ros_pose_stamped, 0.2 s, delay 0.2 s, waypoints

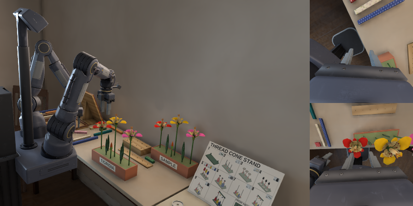R 392 -97 333, 0 2 -100, 5 -100 -2, 46. L 302 119 182, 0 0 -100, 86 -50 -1, 50. Base. Camera -552 -1445 925, 68 67 -30, 72 -69 8
right_pose: {position: {x: 0.3923, y: -0.0975, z: 0.3326}, orientation: {x: -1.000, y: -0.024, z: 0.002, w: 0.008}}
right_gripper: {position: 0.0459}
left_pose: {position: {x: 0.3020, y: 0.1190, z: 0.1822}, orientation: {x: -0.867, y: -0.499, z: 0.001, w: 0.003}}
left_gripper: {position: 0.0501}
base: {forward: 0.0000, left: 0.0000, turn_left: 0.000}

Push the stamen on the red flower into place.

right_pose: {position: {x: 0.3890, y: -0.0756, z: 0.3079}, orientation: {x: -1.000, y: -0.026, z: -0.005, w: -0.005}}
right_gripper: {position: 0.0244}
left_pose: {position: {x: 0.3025, y: 0.1192, z: 0.1815}, orientation: {x: -0.867, y: -0.499, z: 0.001, w: 0.003}}
base: {forward: 0.0003, left: 0.0007, turn_left: -0.001}
